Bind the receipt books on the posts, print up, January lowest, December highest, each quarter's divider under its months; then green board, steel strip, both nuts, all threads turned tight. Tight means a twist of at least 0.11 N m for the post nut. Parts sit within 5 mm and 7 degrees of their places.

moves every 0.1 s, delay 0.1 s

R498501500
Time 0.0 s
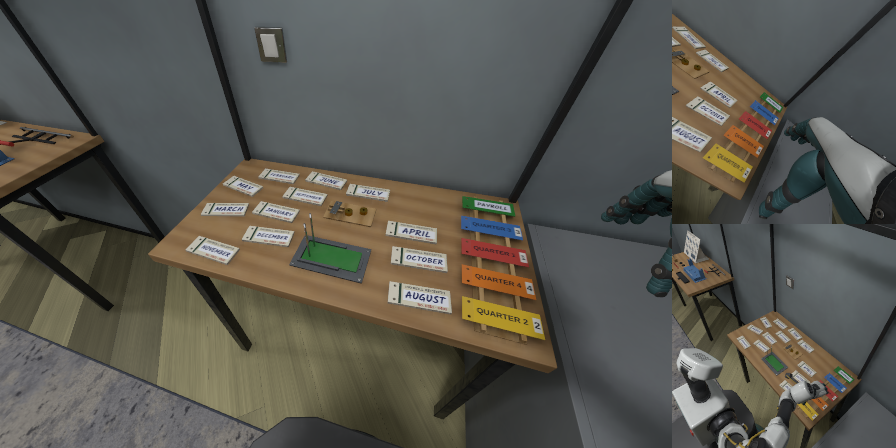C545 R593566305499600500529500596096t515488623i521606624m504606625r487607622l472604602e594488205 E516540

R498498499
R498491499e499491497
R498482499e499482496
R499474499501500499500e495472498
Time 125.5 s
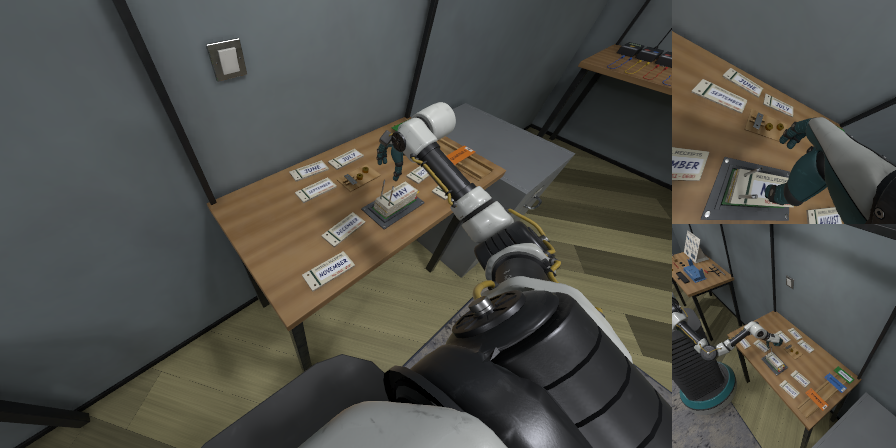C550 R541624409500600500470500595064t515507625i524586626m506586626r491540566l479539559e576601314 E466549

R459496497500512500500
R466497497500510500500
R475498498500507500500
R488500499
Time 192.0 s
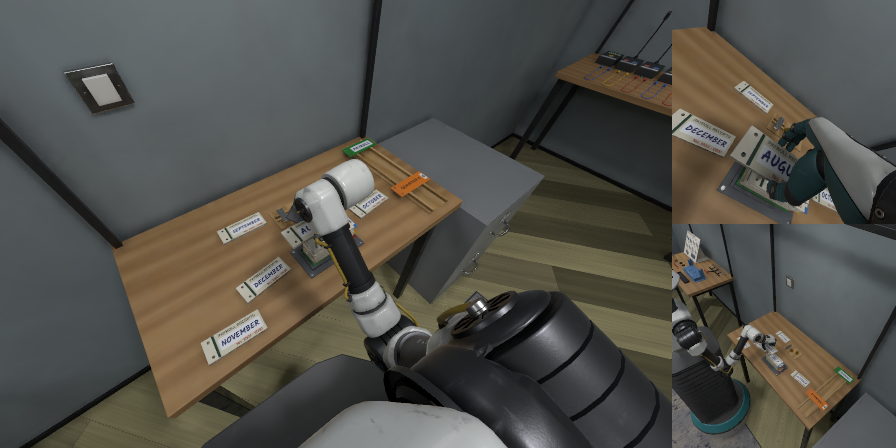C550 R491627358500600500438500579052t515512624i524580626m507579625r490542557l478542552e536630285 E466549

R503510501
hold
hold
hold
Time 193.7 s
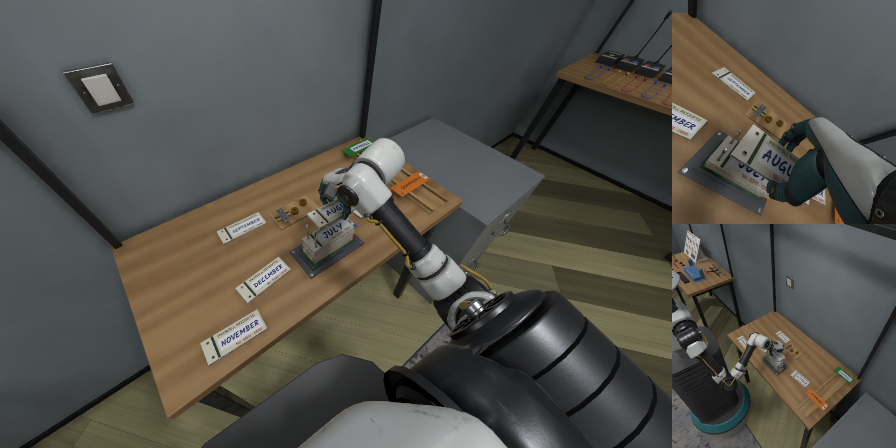C550 R506625370500600500438500579052t515512624i524579626m506579625r490543556l478542551e569619299 E466549

R499502497501499500500
R494503493
R491504490501499499500
R492504491501499499500
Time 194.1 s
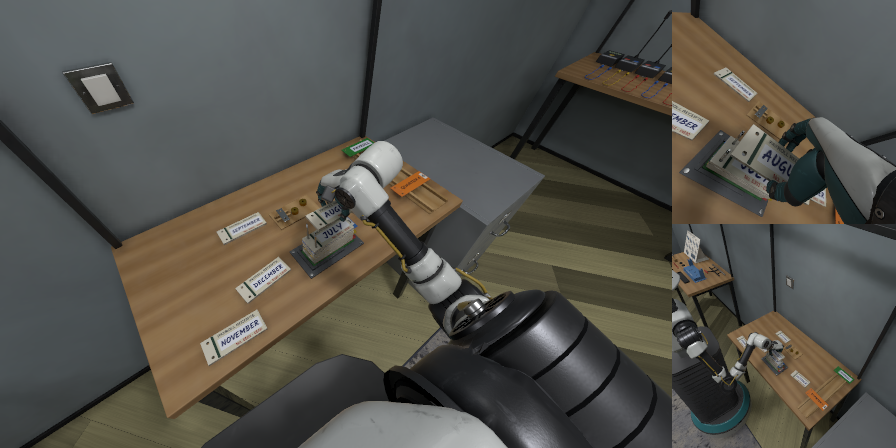C550 R504626369500600501437499578052t515512624i524579626m506579625r490543556l478542551e563622296 E466549

R496506494
R501507498
R503508500
R504507501
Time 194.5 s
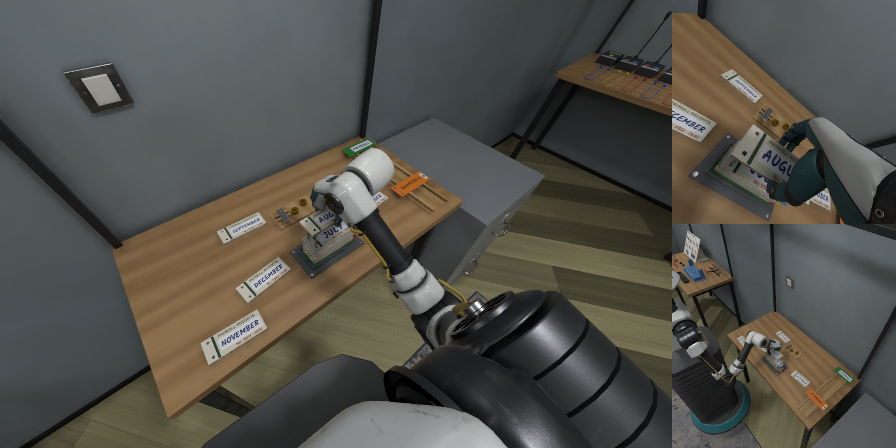C550 R501628367501600502437499577052t515512624i524579626m506579625r490543556l478542551e559625294 E466549

R503505500t499512499
hold
R503501500
hold
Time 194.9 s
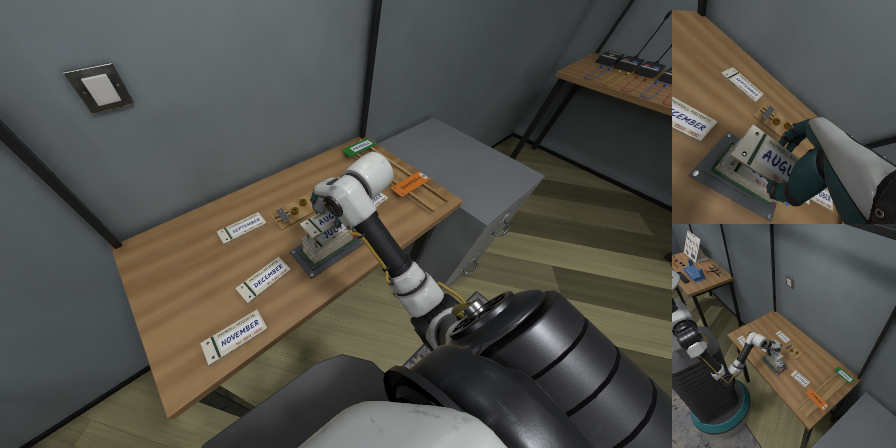C550 R501629367501600502437499577052t514512624i524579626m506579625r490543556l478542551e558625293 E466549

hold
R504507501
R504512501
R504510500
R503504500
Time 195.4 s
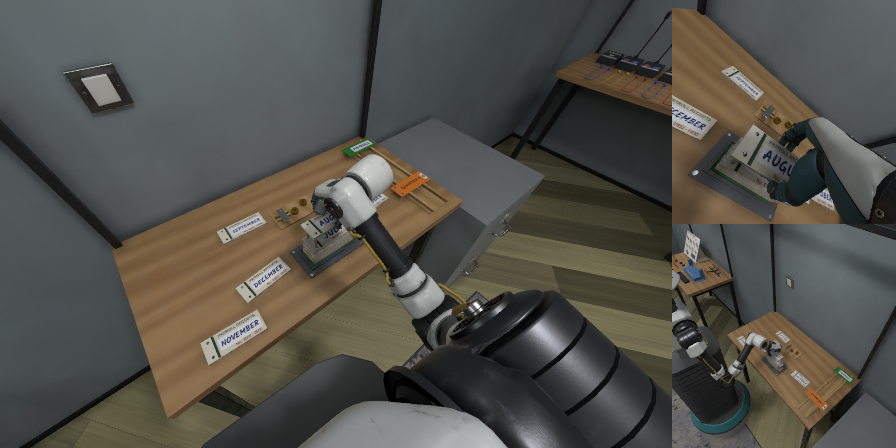C550 R501632367501600502437500577052t514512624i524579626m506579625r490543556l478542551e559626292 E466549

R503501500500500500500
hold
R503501500
R503500500
R502499500501501499500
R502498500502501498500
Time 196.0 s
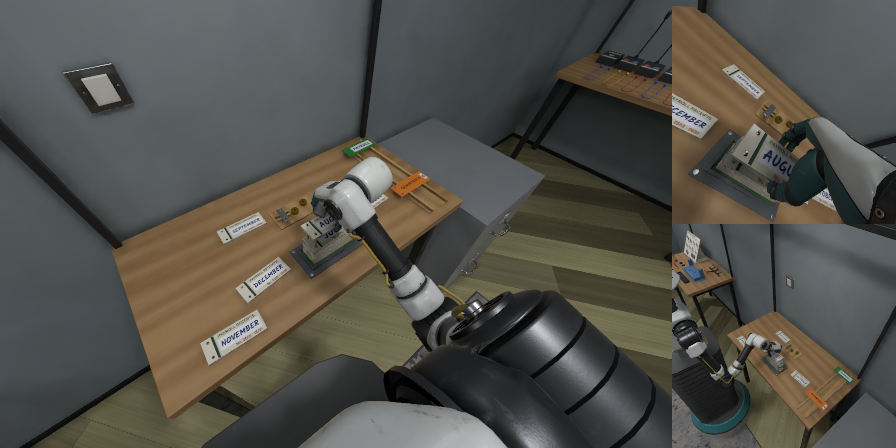C550 R501632367502600502437500577052t514512624i524579626m506579625r490543556l478542551e558626292 E466549

R502500500
R503502500t501512499m501493498
hold
R503503500
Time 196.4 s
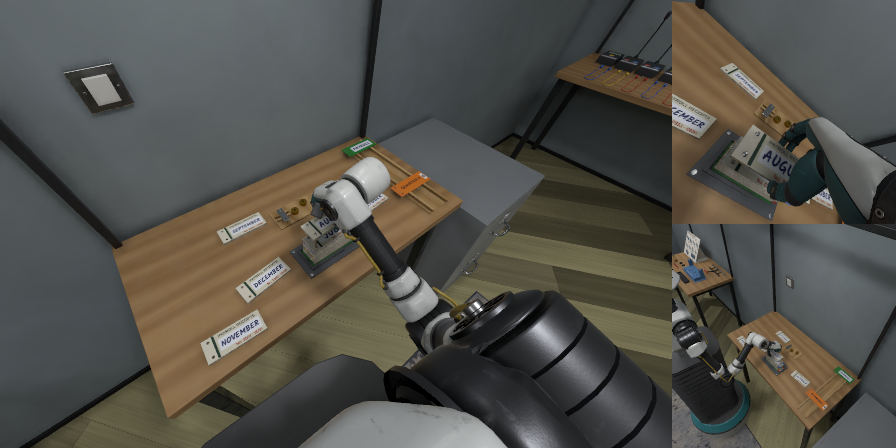C550 R501632367504600503437500578052t514512624i524579626m506579625r490543556l478542551e556627291 E466549

hold
hold
hold
R504507501500500501500
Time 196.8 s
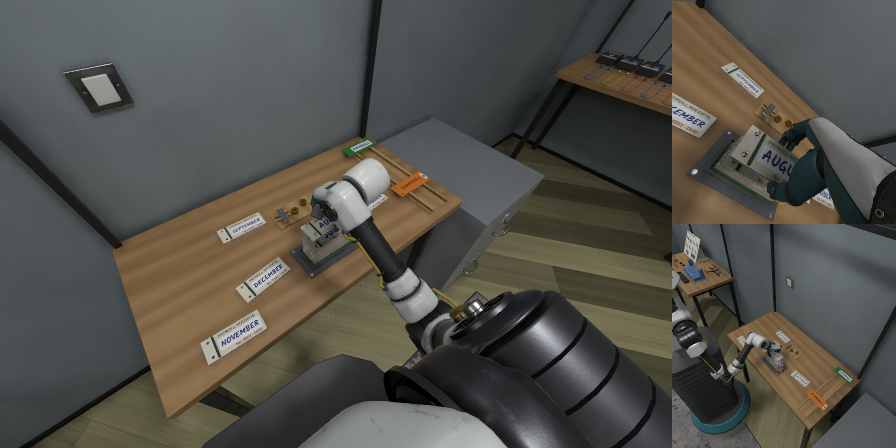C550 R501632367504600503437500578052t514512624i524579626m507579625r490543556l478542551e556627291 E466549

R504514501499501501500
R504521500499501502500
R503522500499501502500
R503520500499501502500t502512499
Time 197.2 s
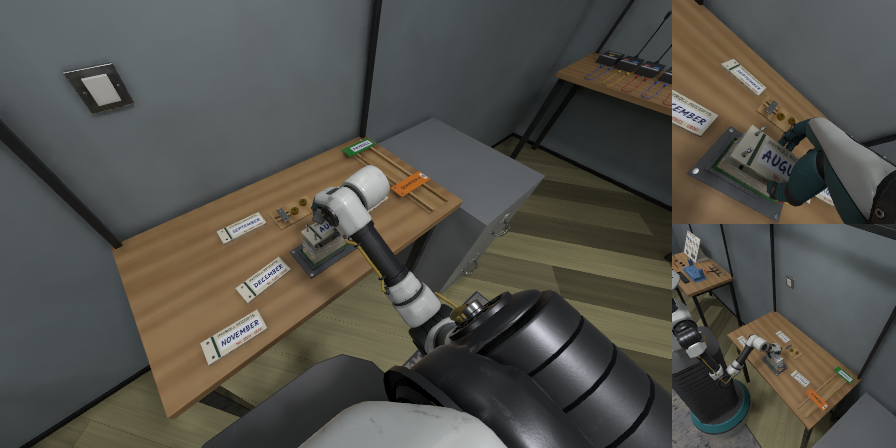C550 R502639367502600502438500578052t515512624i524579626m507579625r490543556l478542551e558628288 E466549

R503516500t501509500i499496500m499495499
R502510500t500503500i500499500m500498500
Rt499499500i500501500m500501500
Rt499497500i500503500m501503500
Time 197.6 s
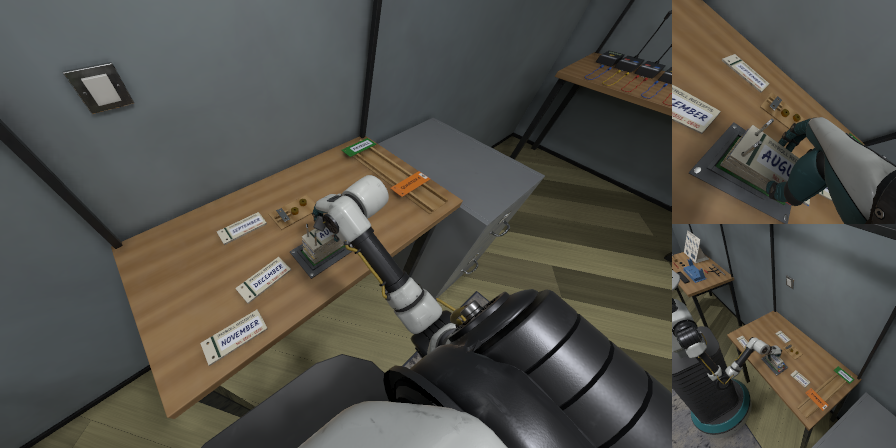C550 R501643367501600501438500579054t515511624i524580626m507579625r490543556l478542551e558628286 E466549

R503501500t500495500i500505500m500505500
Rt500495500i500506500m500507500r500499502l501498502
Rt500498500m499505500r500498506l500499503
Rr500499505l501498506
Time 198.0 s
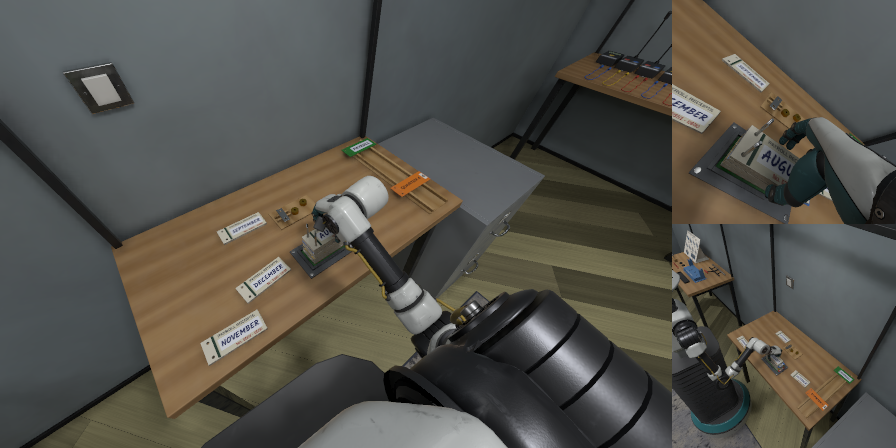C550 R501643367501600501438500579065t515506624i524586626m507586625r490542558l478540553e558628286 E466549

R502495501r500499503
R501485501r500500502l500500502
R495472502r500500502l500500502
R486461504r500500502
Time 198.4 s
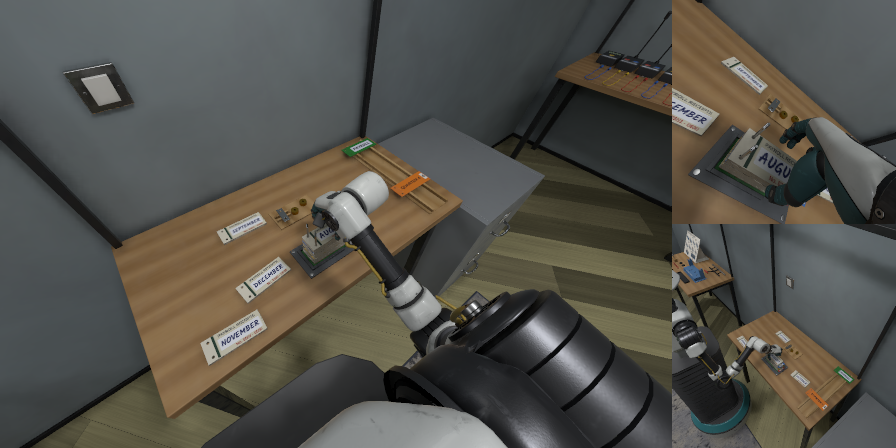C550 R500637367501600501438500579065t515507624i524586626m506587625r490541562l478540557e556628289 E466549

R474462507499501501500r500500502
R462471509r500500502l501500501
R455486511r500500502l501500501
R451497511
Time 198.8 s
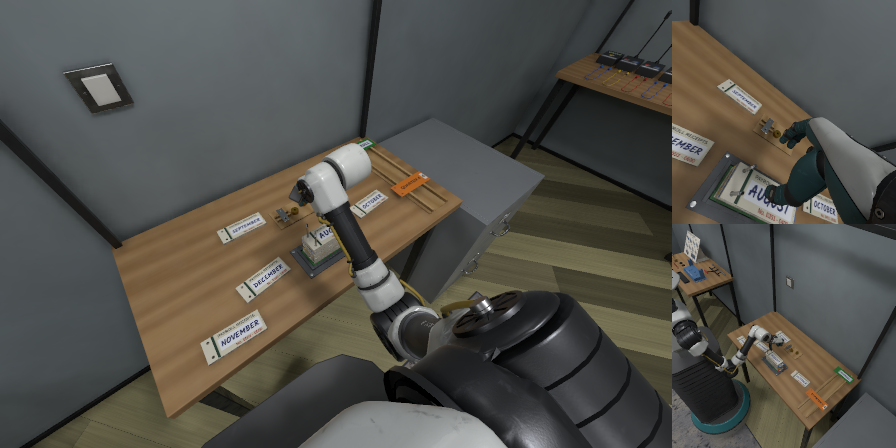C550 R486625371500600500439500579065t515507624i524586626m506587625r490541565l479539559e532626295 E466549

R451508511r500499501l500500501
R452517511
R454524511501501500500
R457529511
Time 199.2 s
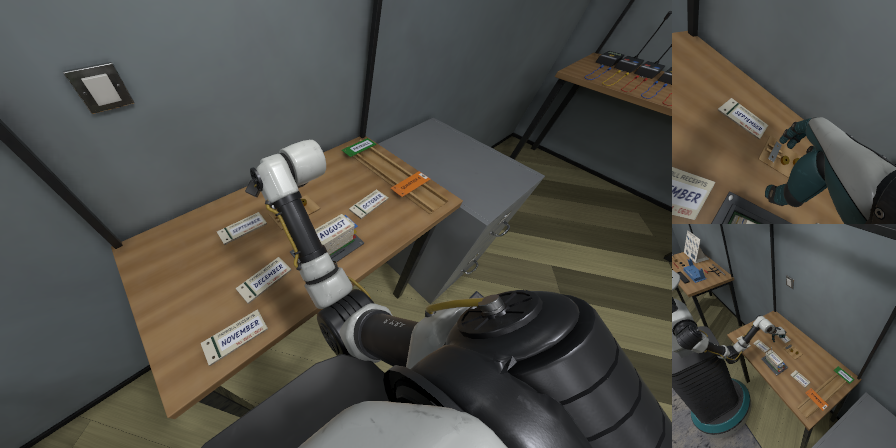C550 R466630376500600500439500579065t515507624i524586626m506587625r490540566l478539560e511621294 E466549

R458533510501501501500
R458534510
R458534510
R460533510
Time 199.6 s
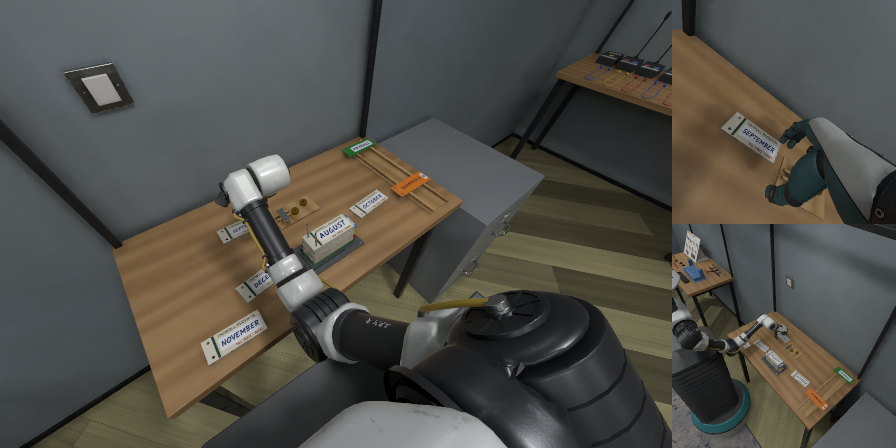C550 R448643380500600500440500580065t515507624i524586626m506587625r490540566l478539560e501616293 E466549

R465532509
R474527506
R487520504
hold
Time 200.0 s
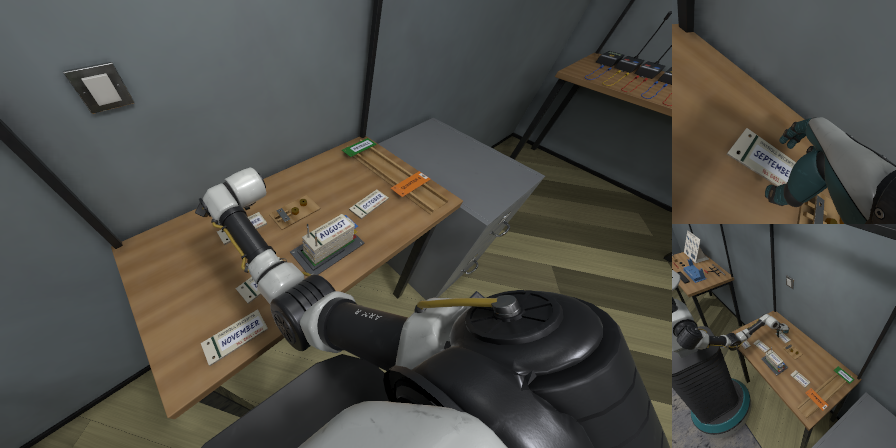C550 R436653383500600500439500580065t515507624i524586626m506587625r490540566l478539560e496610296 E466549

R502504500500501501500
hold
hold
R502508502500501500500
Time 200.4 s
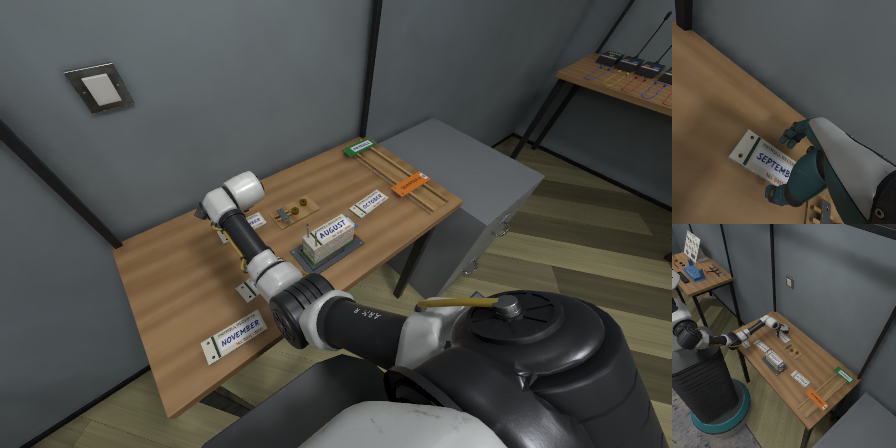C550 R436654383500600500440500580065t515507624i524586626m506587625r490540566l478539560e496610296 E466549

R501515503
R501518502500501500500
R502515501t500505500i500495500m500495500
R502510499i500490500
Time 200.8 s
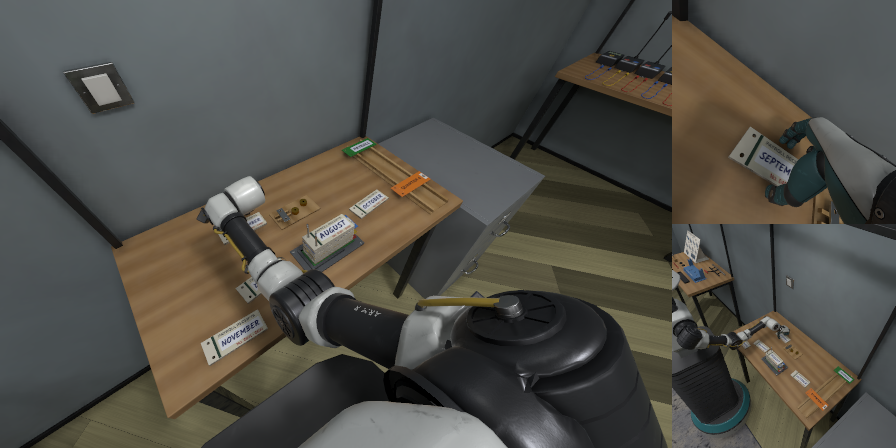C550 R435660384500600500441500581063t515508624i524586626m506586625r490540566l478539560e496609297 E466549

R503505499i500495500m500495500
R503503498t500504500i500495500m500495500
Rt501504500i500496500m500495500
hold
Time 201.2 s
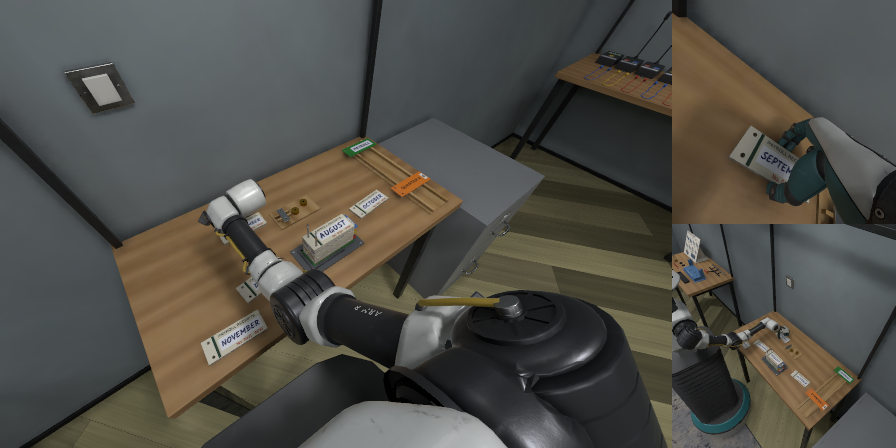C550 R435661384499600501441499581054t515511624i524580626m506579625r490540566l478539560e496609298 E466549

Ri500499500m500499500
Rt501508499i499497499m500498499r500501498l501500498
Rt501509499r500500497
R503499498t501510499i499496499m500496499l501500497
R503495499r500500497
R502488499t500508500i500495500r500500497l500500498
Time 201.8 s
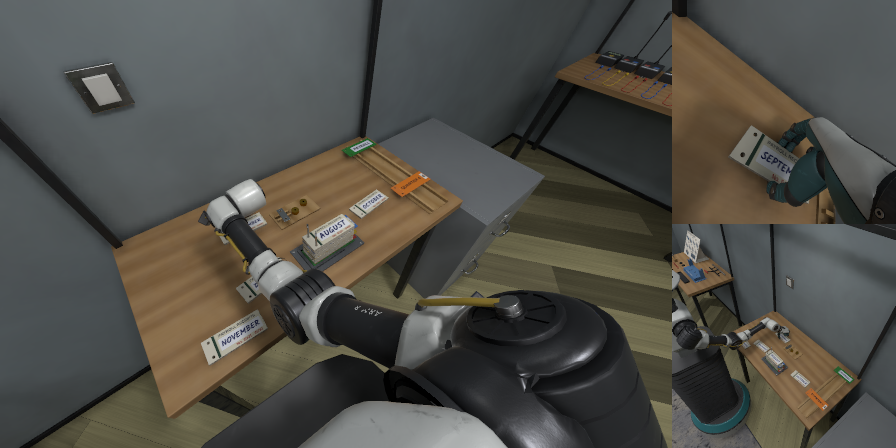C550 R435661384500600500441500581052t515512624i523579625m506579625r490540563l479539557e496609297 E466549

R502483499l500500498
R502487498r500500497l500500498
R502494499
Rr500501497l501501498
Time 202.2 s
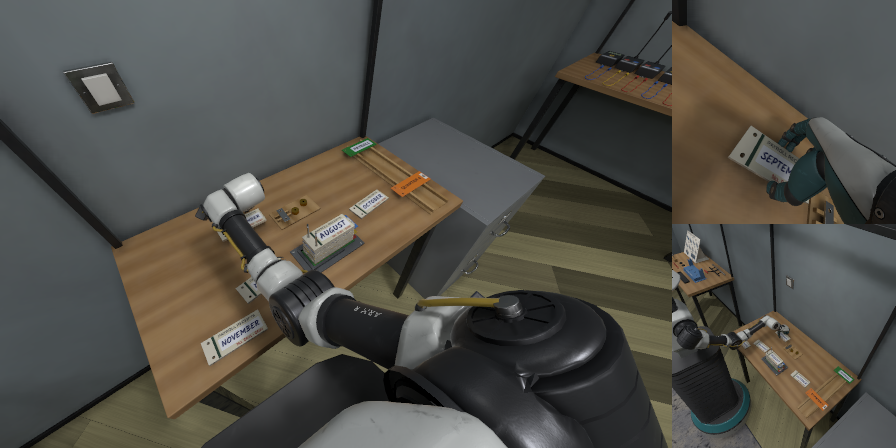C550 R435656384500600500441499581052t515512624i524579625m506579625r490540560l479539555e495609297 E466549

hold
hold
R509489496r500501499l500501499
R516478492
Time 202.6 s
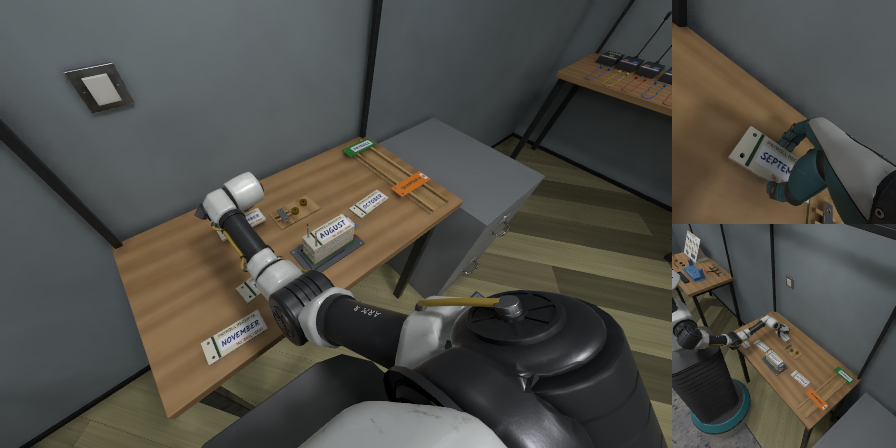C550 R436655384500600500441500581052t515512624i524579625m506579625r490541558l479540553e496610296 E466549

R528468487
R538465482500499500500r499501499l500500499
R545463480
R546464480
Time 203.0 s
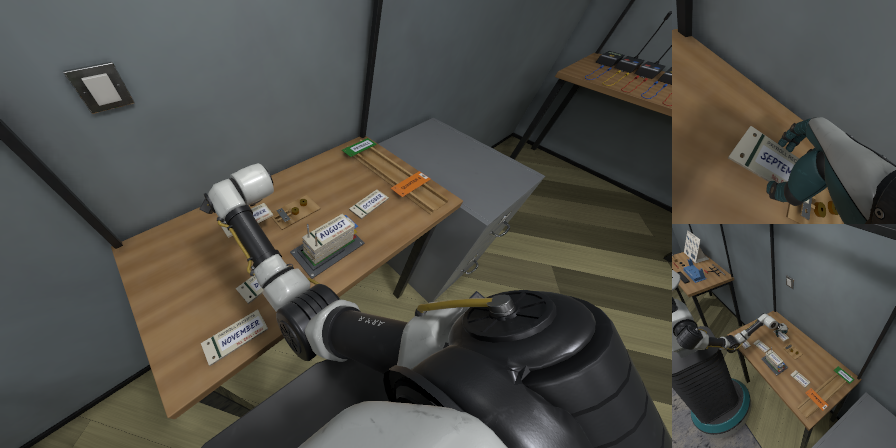C550 R447642378499600501440499580052t515512624i524579625m506579625r490542557l479541552e501617290 E466549

R547464481499499500500
R548467480
R551474478
R554482476499499499500
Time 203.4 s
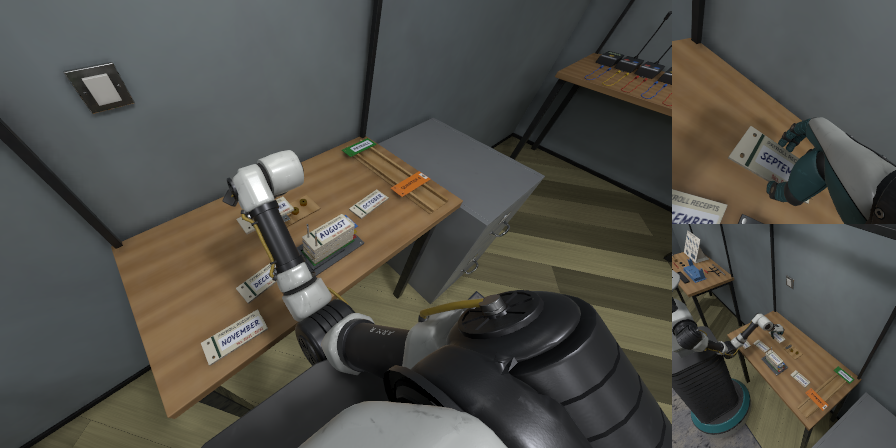C550 R465628370499600501440498580052t515512624i524579625m506579625r490542557l478541551e510623288 E466549

R556491476
R556498477499499500500
R546504481499499500500
R534509487
